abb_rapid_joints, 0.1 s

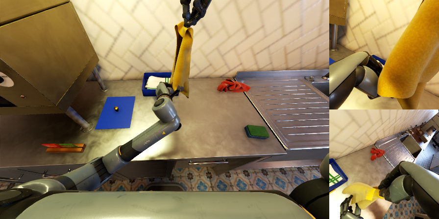R joints 139 43 -106 77 122 -107 121, 564 -76 1367, -8 19 -98, 30 -93 -21, 0, tips 17 44 123, 24 55 126, 6 44 121, -14 43 56. L joints 21 12 -49 111 -34 -74 122, 579 -40 1076, 64 -56 -53, -70 -70 -11, 8, tips 17 -32 123, 24 -54 125, 6 -59 124, -13 -40 67. Torso joints 718. Base. Head 0 52. Camera 126 0 1466, 62 0 -78, 0 -100 0
T_ROB_R: MoveAbsJ [139.3,42.7,-106.1,77.2,121.5,-107.2,121.2], vmax, fine, tool0;
T_ROB_R: g_MoveTo 0.0;
T_ROB_R: Set_thumb [16.8,43.5,122.5];
T_ROB_R: Set_index [24.2,55.4,126.2];
T_ROB_R: Set_middle [5.6,44.2,121.3];
T_ROB_R: Set_ring [-13.5,42.5,56.4];
T_ROB_L: MoveAbsJ [20.8,11.9,-49.2,110.6,-33.7,-73.6,122.0], vmax, fine, tool0;
T_ROB_L: g_MoveTo 7.8;
T_ROB_L: Set_thumb [17.2,-32.1,123.4];
T_ROB_L: Set_index [24.1,-53.9,124.5];
T_ROB_L: Set_middle [5.6,-58.8,124.4];
T_ROB_L: Set_ring [-13.1,-40.2,67.0];
Set_torso [717.8];
Set_base [0.0,0.0,0.0];
Set_head [-0.1,51.5];

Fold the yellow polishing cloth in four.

T_ROB_R: Set_thumb [21.5,70.7,108.6];
T_ROB_R: Set_index [22.1,34.7,117.7];
T_ROB_R: Set_middle [5.6,37.1,116.3];
T_ROB_R: Set_ring [-13.4,42.2,56.7];
T_ROB_L: g_MoveTo 0.0;
T_ROB_L: Set_thumb [17.2,-36.1,123.4];
T_ROB_L: Set_index [23.6,-49.5,124.6];
T_ROB_L: Set_middle [5.6,-53.9,124.4];
T_ROB_L: Set_ring [-13.1,-40.2,67.5];
